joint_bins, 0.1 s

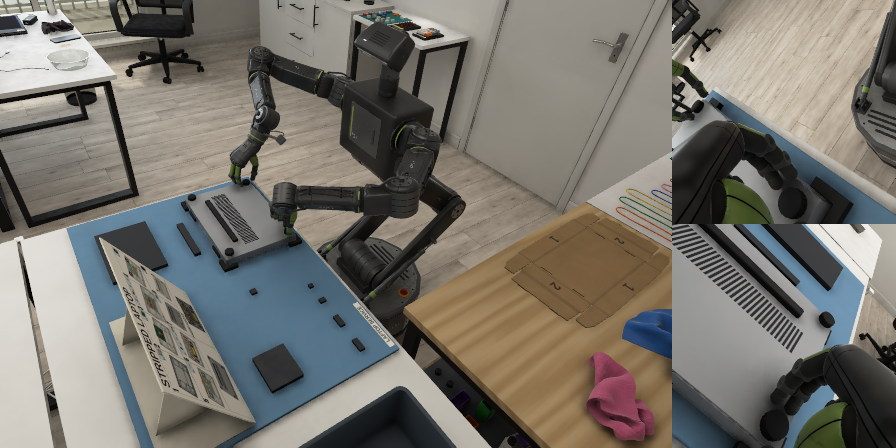R joints 109 46 -115 122 58 -62 79, 471 -146 57, -1 -1 -100, 99 13 -1, 34, tips 15 22 125, 24 71 126, 6 70 125, -10 41 59, -22 41 53. L joints 96 41 -102 82 132 -75 -81, 469 149 58, 0 1 -100, 42 91 1, 35, tips 15 -21 124, 24 -71 125, 7 -71 125, -10 -42 58, -22 -41 53. Torso joints 256. Base. Camera 983 1070 954, -46 -62 -64, -83 55 7

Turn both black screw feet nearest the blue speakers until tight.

130 132 125 121 148 147 82 93 128 128 128 128 128 128 128 129 128 128 128 128 128 127 128 131 137 124 142 120 148 158 95 128 128 128 128 128 128 128 128 128 128 128 127 127 127 127 128 128 128 128
